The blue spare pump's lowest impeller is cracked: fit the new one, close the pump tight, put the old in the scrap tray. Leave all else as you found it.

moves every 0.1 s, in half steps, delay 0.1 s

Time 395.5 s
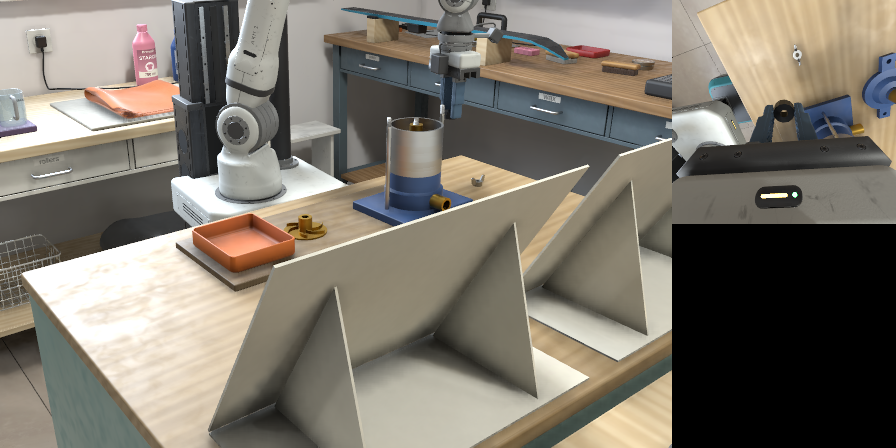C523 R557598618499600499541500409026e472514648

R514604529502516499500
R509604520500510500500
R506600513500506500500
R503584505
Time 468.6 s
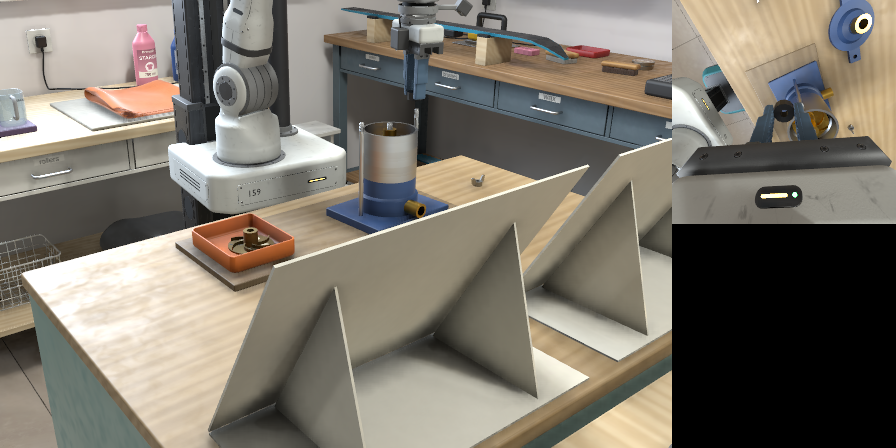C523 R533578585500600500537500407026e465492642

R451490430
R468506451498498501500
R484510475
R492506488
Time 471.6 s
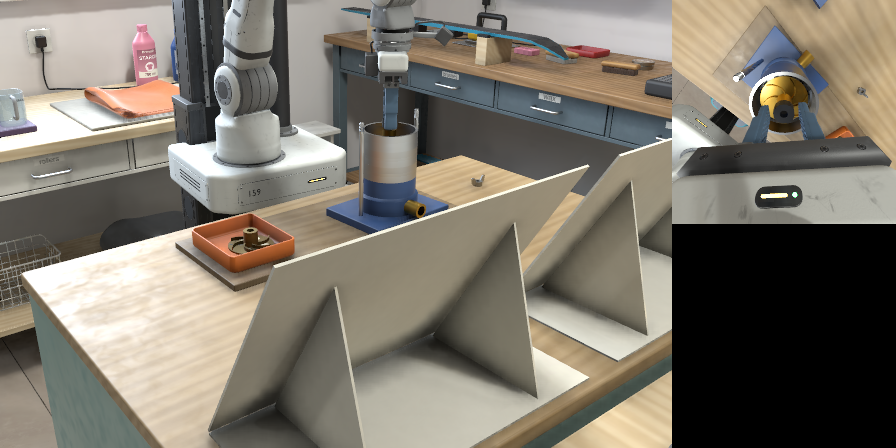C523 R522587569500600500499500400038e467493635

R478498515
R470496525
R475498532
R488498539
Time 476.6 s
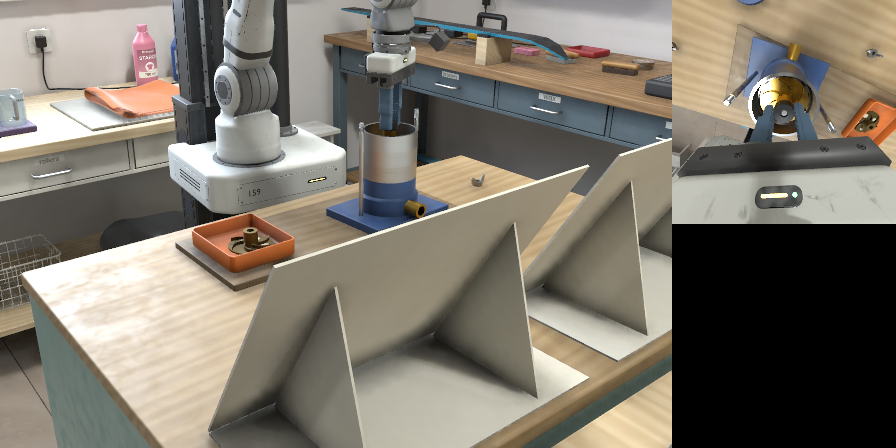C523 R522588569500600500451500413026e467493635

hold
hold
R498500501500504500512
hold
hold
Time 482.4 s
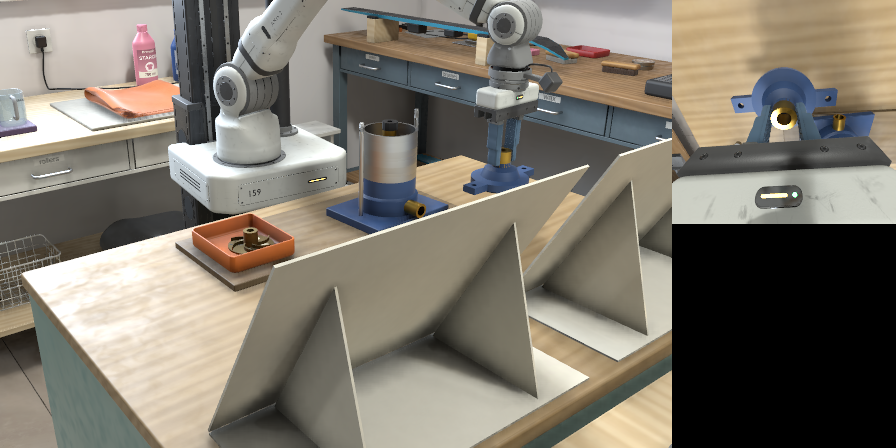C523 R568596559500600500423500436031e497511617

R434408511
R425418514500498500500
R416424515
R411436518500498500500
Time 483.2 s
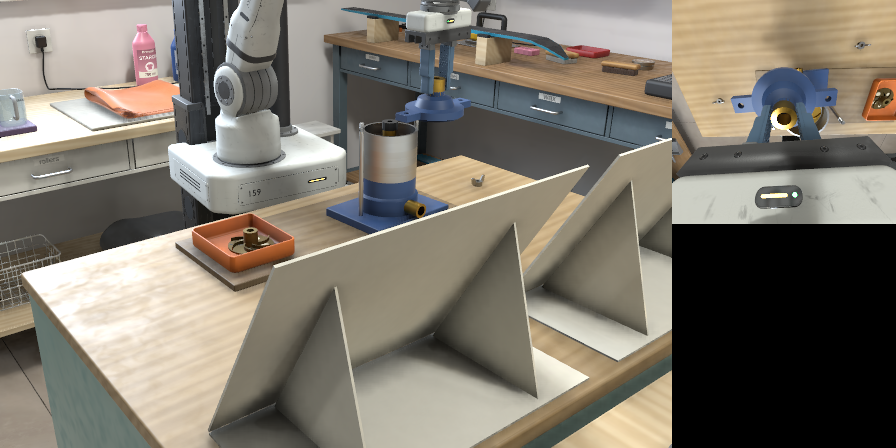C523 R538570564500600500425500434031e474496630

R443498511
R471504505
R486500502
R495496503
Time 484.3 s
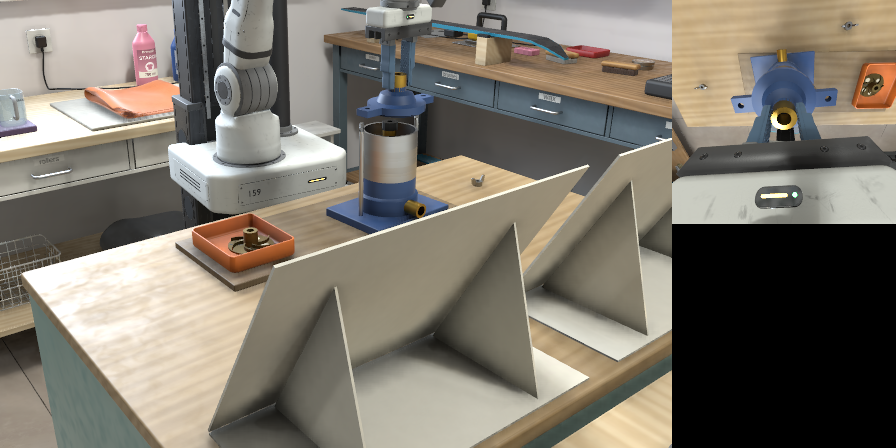C523 R524570566500600500425500434031e466493636

R494500507
R493500508
R494500507
R493502508
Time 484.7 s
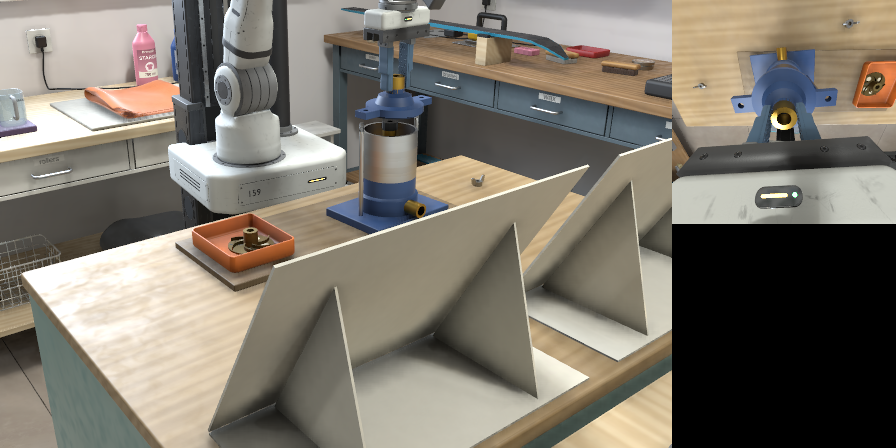C523 R524571567500600500425500434031e465493637

R493502508
R493502508
R496500506
R497502504
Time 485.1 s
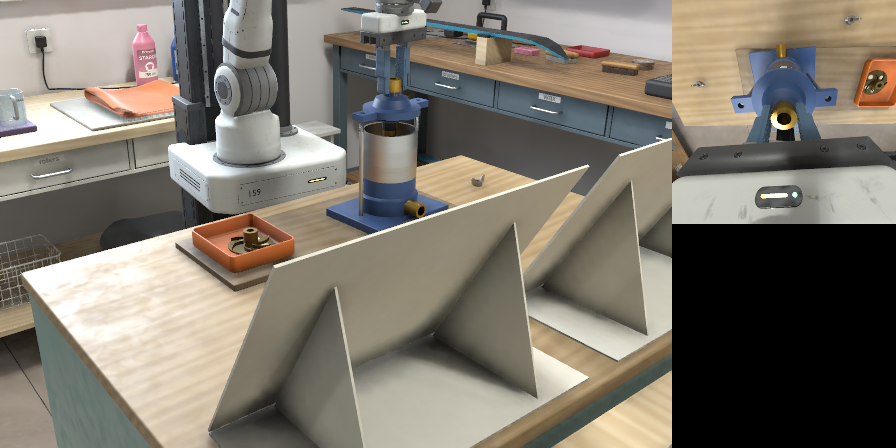C523 R522573569500600500425500434031e464492638

R498504501
R498504501
R498504501
R501504502
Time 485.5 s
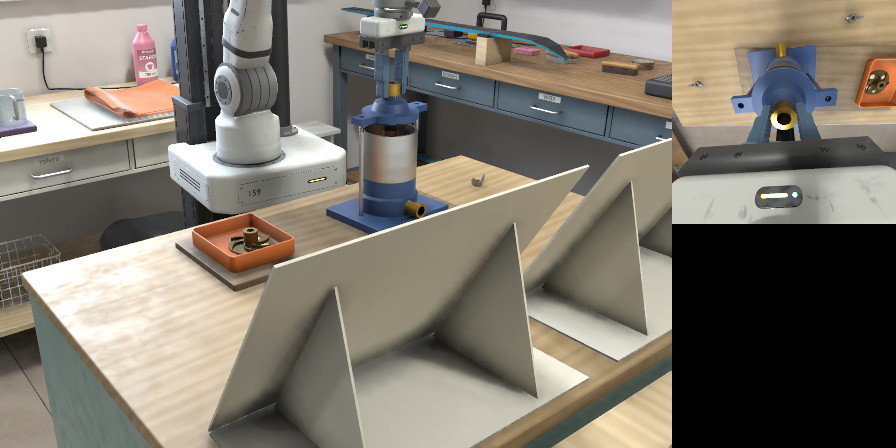C523 R522574569500600500425500434031e464492638

R500504500
R500504500
R498502501
hold
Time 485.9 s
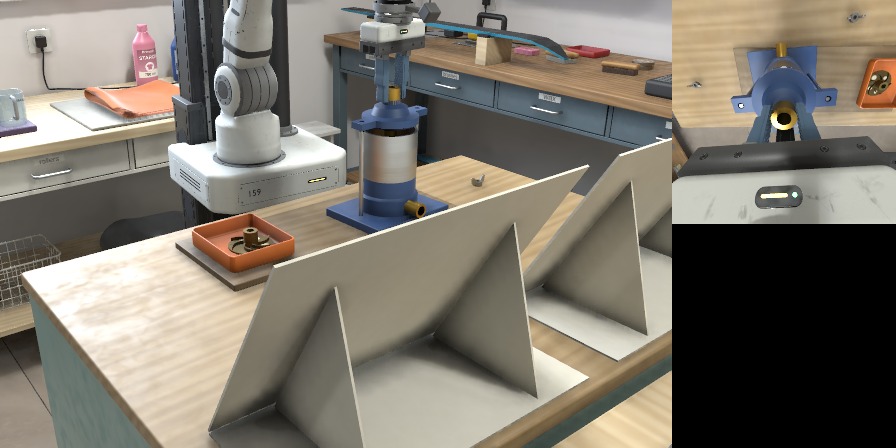C523 R522576569500600500425500434031e465493638

hold
hold
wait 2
R499492503
hold
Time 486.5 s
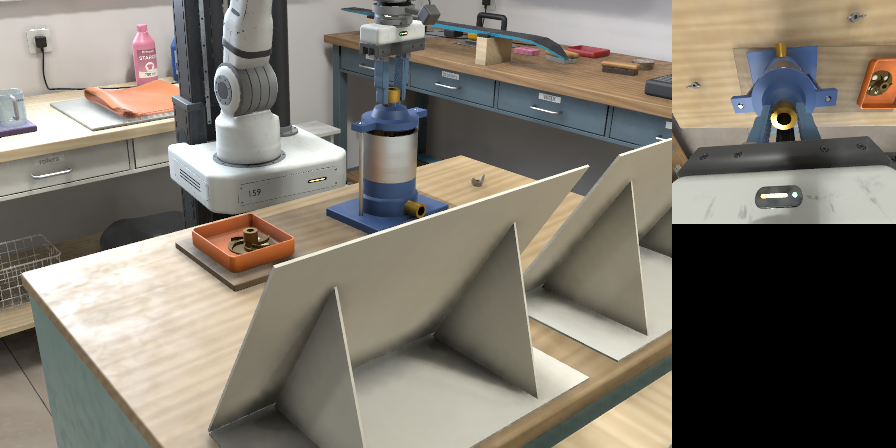C523 R522577569500600500425500434031e465492638

hold
hold
R500496500
R500498500
R498502501
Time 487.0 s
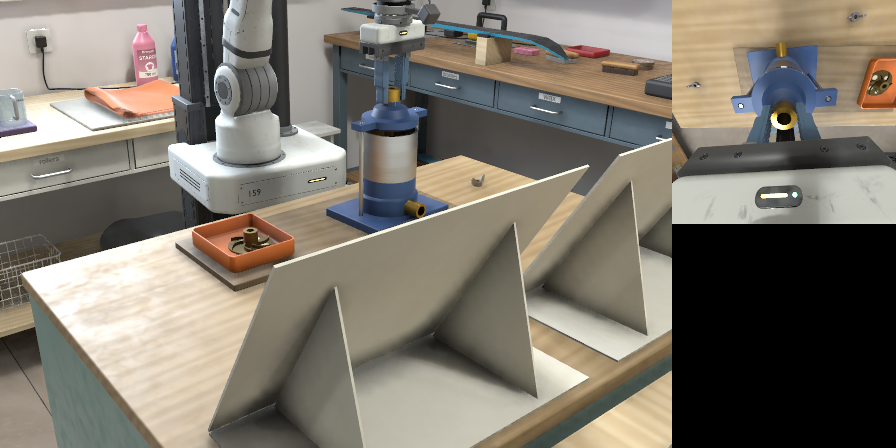C523 R522577569500600500425500434031e465492638

R498506501
R498508501
R500510500
hold
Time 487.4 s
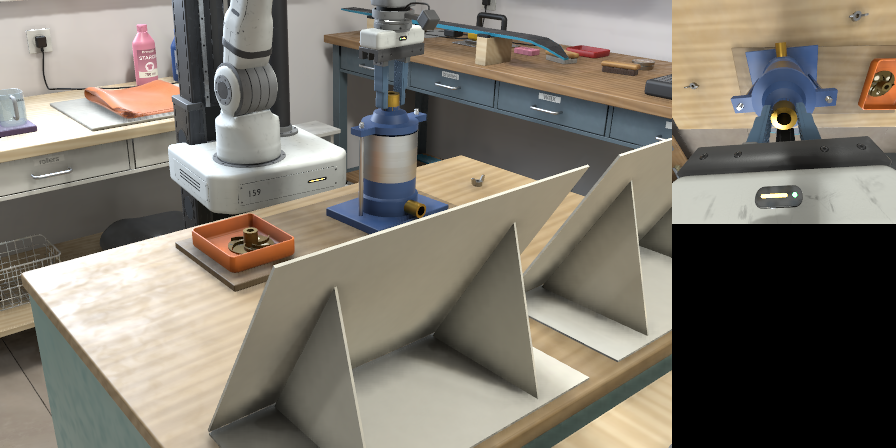C523 R522579569500600500425500434031e465493637

hold
R500494500
hold
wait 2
R498500501500500500517
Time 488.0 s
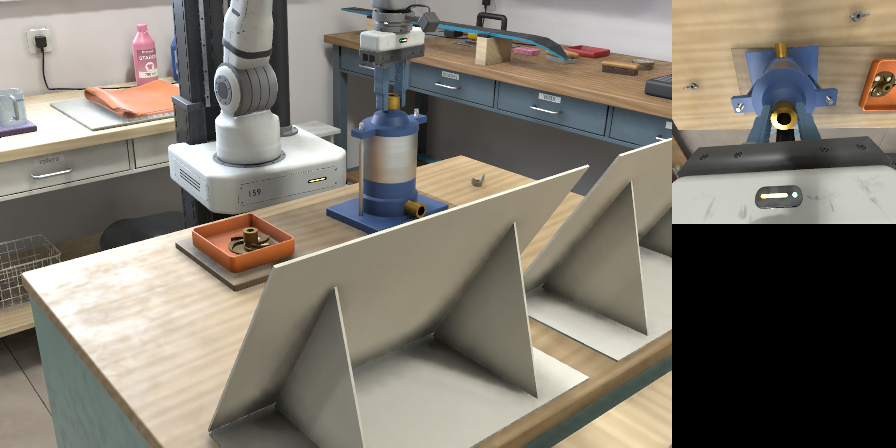C523 R522580569500600500425500434031e465493637

hold
hold
hold
hold
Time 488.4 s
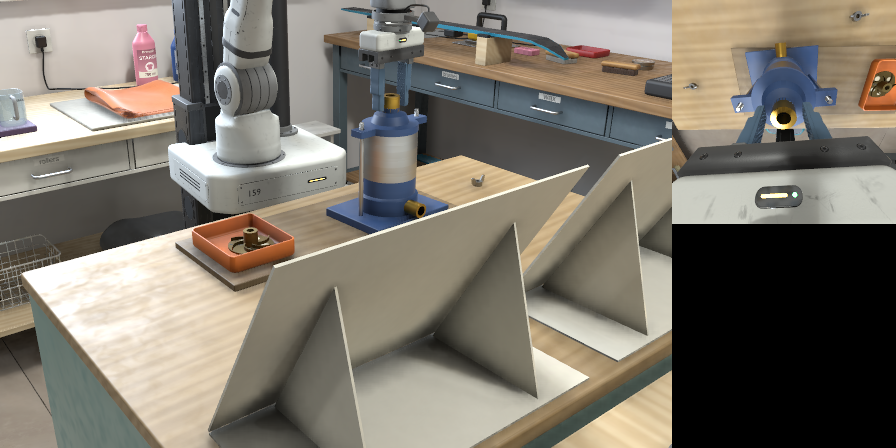C523 R522579569500600500425500434048e465493637

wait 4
R502500499
hold
hold
hold
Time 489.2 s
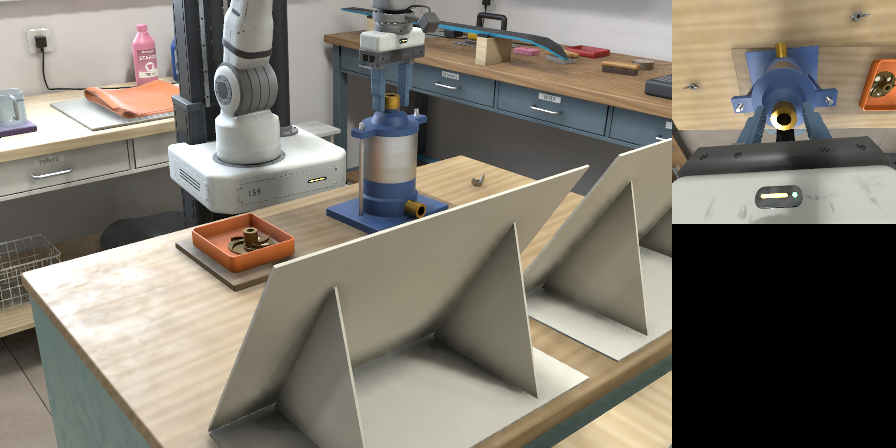C523 R522580569500600500425500434048e465493637

R498492501
R498482501
R500466500
R500456496
R493456470
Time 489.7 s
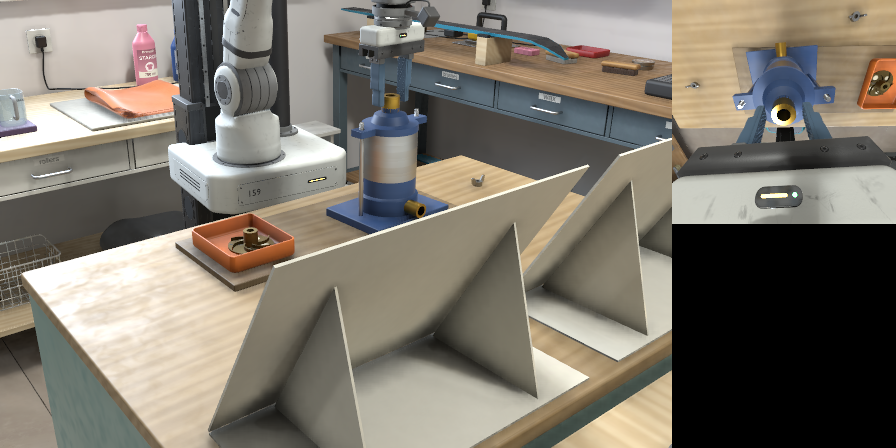C523 R522575569500600500425500434048e464492638

R482468440
R478500415
R476530407
R477552409
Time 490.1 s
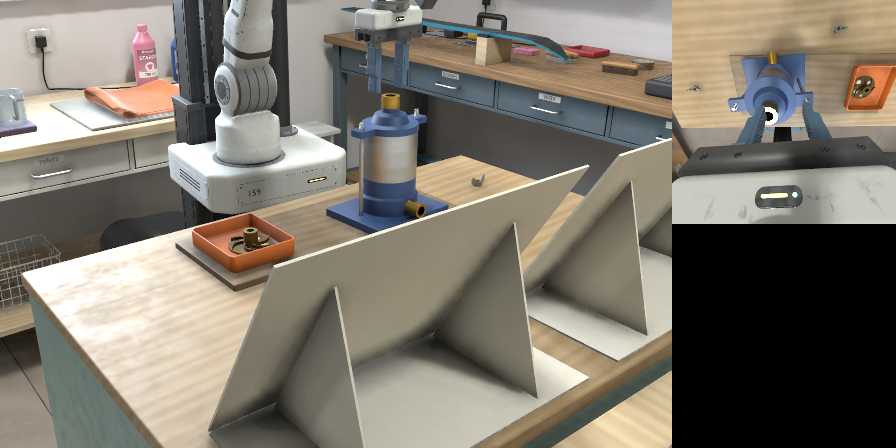C523 R519570559500600500425500434048e466494633

R476560412500502500500
R476566416
R477570420
R479574424
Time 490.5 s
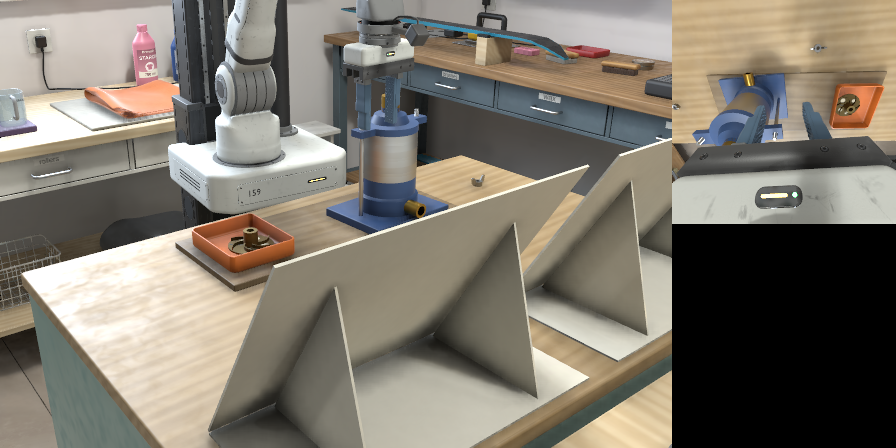C523 R515582541500600501424501434048e470499618

R481578427497502499500
R482584433
R482588440
R485592450
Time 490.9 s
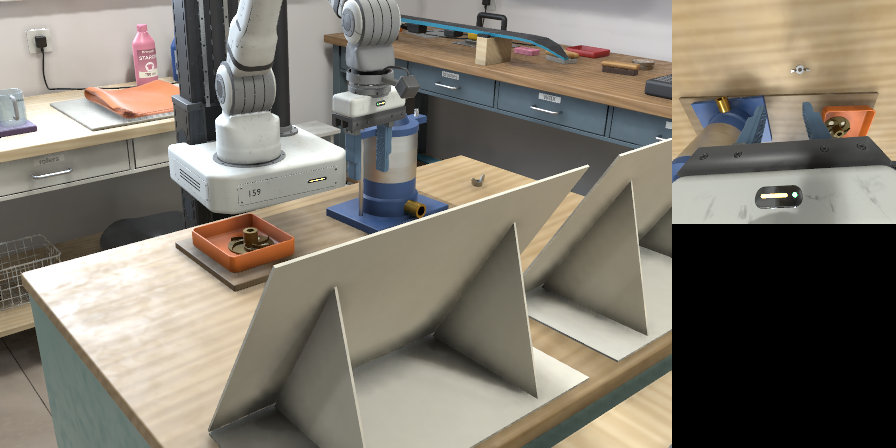C523 R511598526500600500424500435048e473507605

R489594459
R494582474
R496564486
R498536496
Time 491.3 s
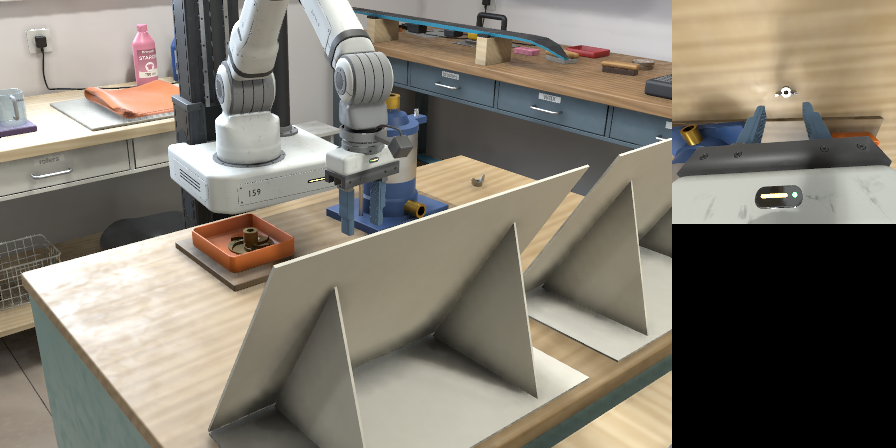C523 R508618517500600500424500435048e476517592

R497512499
hold
hold
hold
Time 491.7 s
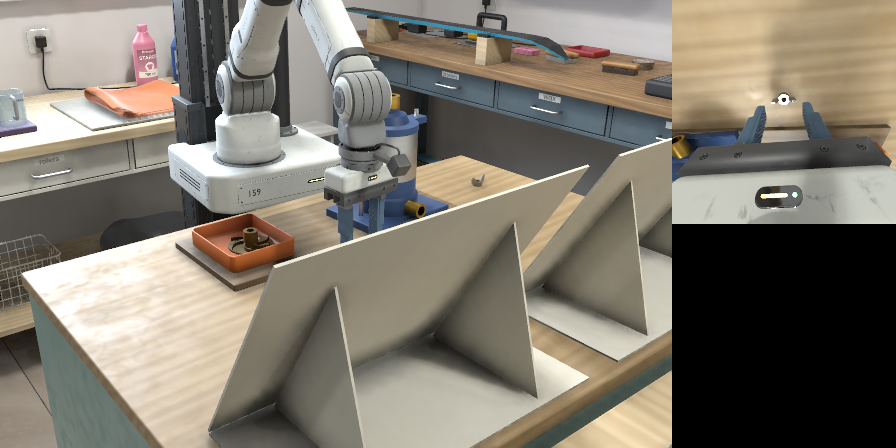C523 R508621517500600500424500435048e476518592

R500524500500498500500
R500546500500494500500
R500552500
R502536499
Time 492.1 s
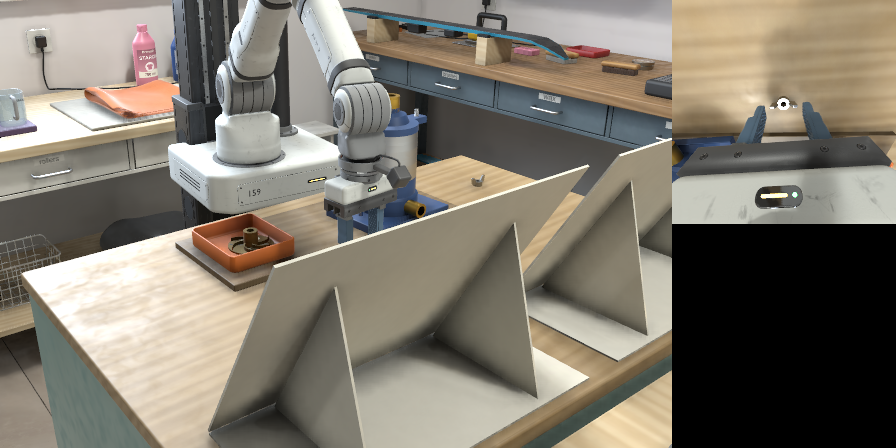C523 R508627517500600500425500433048e477520590

R501518502
hold
hold
hold
R500500500
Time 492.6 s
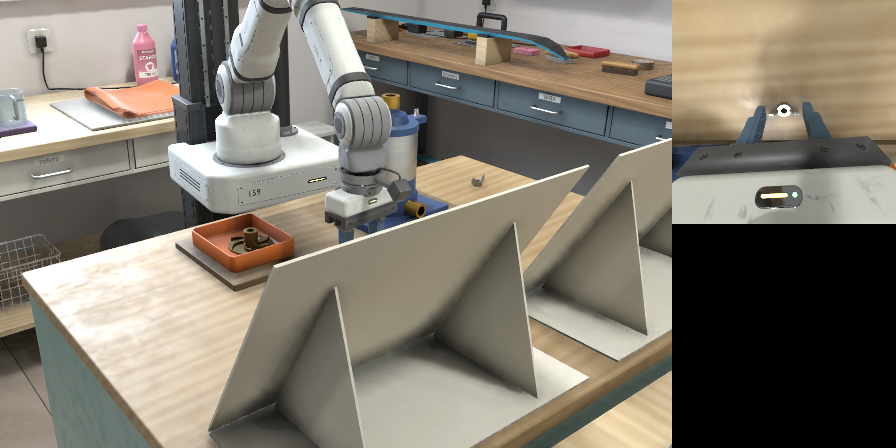C523 R508630517500600500426500433048e478521589

R500500500500500500478
hold
hold
hold
hold
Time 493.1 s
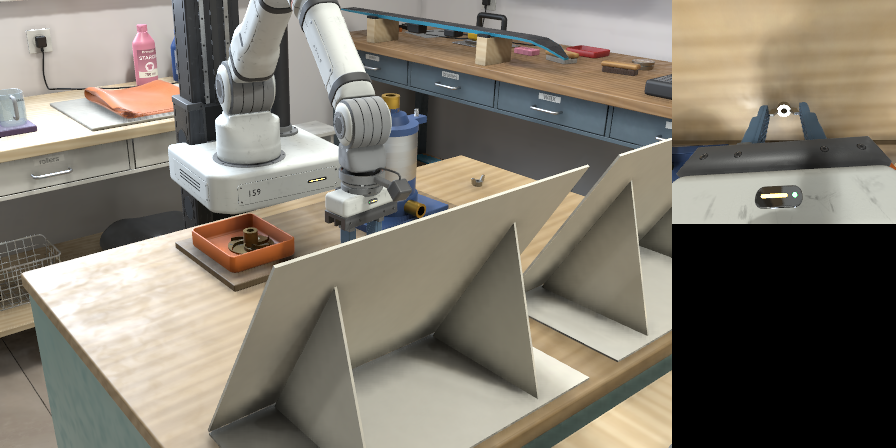C523 R508630517500600500426500433039e478522589

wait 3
R500488500
R498474501
R500450504
R500430513
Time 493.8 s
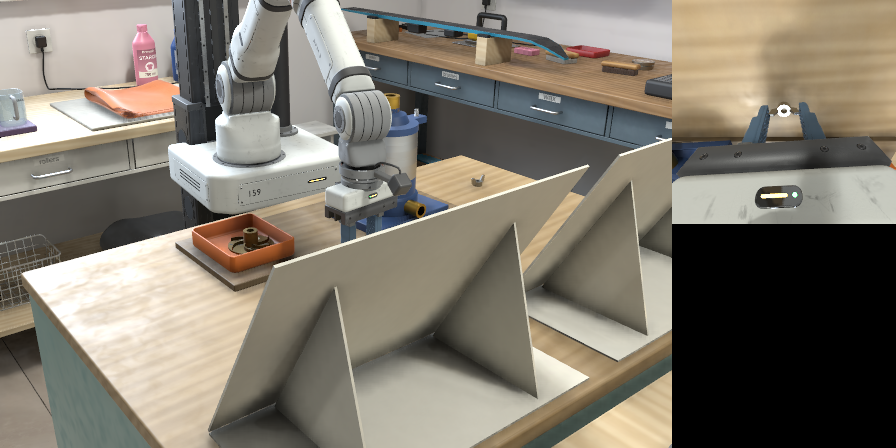C523 R508625517500600500426500433039e477519591

R502412528500498500500
R502402541500496500500
R501400553
R501404559501496502500
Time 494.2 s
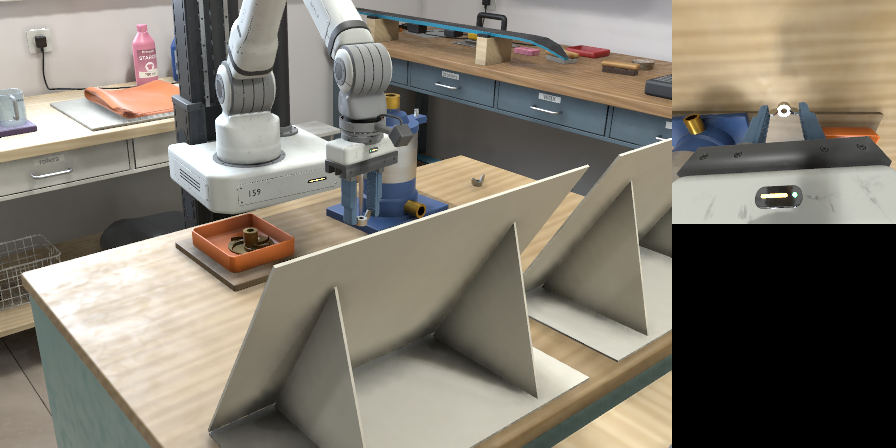C523 R508609523500600499427500432039e475512598

R502410565503496501500
R502412570502496499500
R502414574500496500500
R501416577500494500500
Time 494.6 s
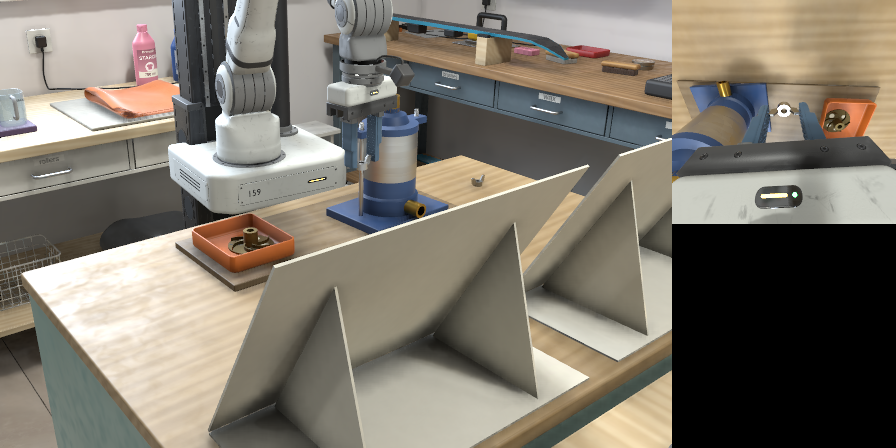C523 R509589538500600499429500430039e469500617

R503422581501494502500
R503430581502494499500
R503450567
R502472550502498499500
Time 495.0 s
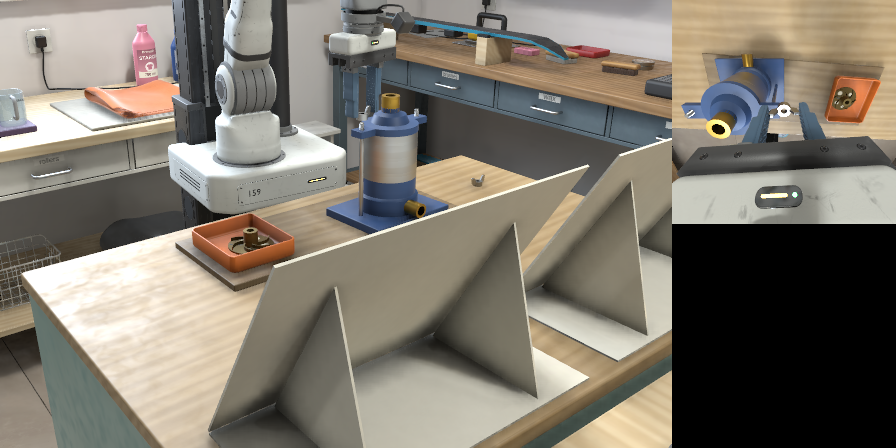C523 R509576552500600499431500427039e465495629

R502490528501498502500
R501496515
hold
hold
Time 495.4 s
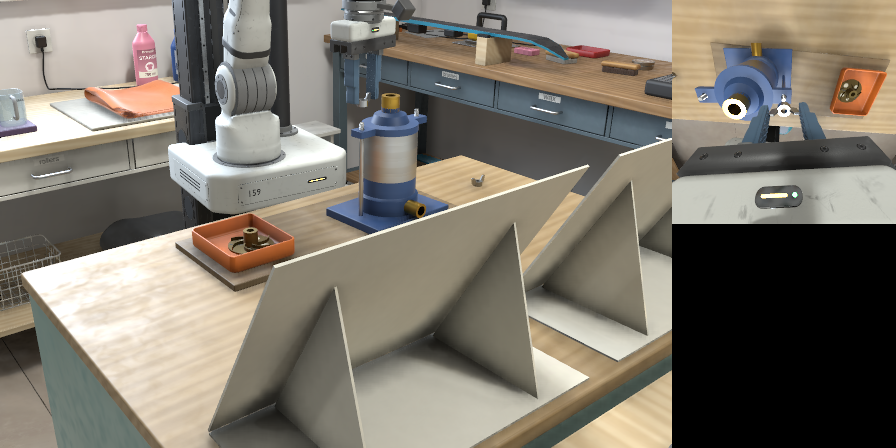C523 R509574558500600500432500427039e462493635

R500498500
hold
hold
hold
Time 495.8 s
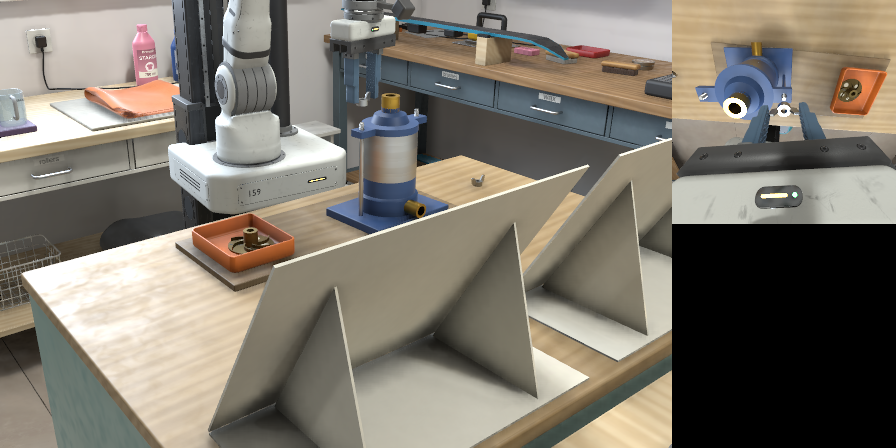C523 R509573558500600500432500427039e462493635

R500516500
R500532500
R500536500
R499528498
R500520500
